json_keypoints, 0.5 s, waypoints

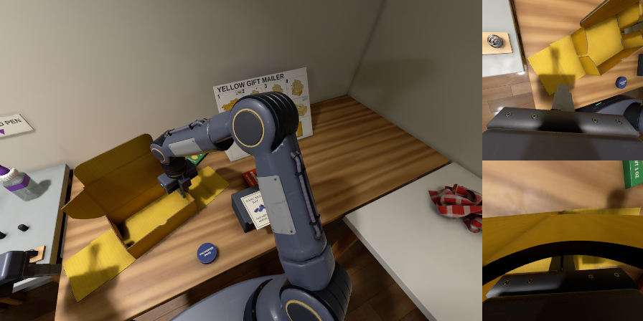R 494 -29 35, 1 1 -100, 34 -94 -1, 3. L 352 294 120, 16 -37 -92, -21 -92 33, 0. Base. Camera 44 -33 634, 62 -29 -73, -43 -90 0
{"right": {"points": [493.3, -29.9, 154.6, 490.2, -18.5, 34.6, 497.8, -39.7, 34.5]}, "left": {"points": [333.3, 338.4, 229.9, 350.2, 284.8, 123.4, 354.5, 303.2, 116.7]}, "base": [0.0, 0.0, 0.000]}

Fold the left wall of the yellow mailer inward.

{"right": {"points": [501.5, -54.3, 155.2, 493.2, -30.3, 37.4, 499.9, -49.5, 34.8]}, "left": {"points": [301.5, 390.1, 167.3, 343.8, 325.7, 74.8, 339.1, 341.7, 63.7]}, "base": [0.0, 0.1, 0.000]}
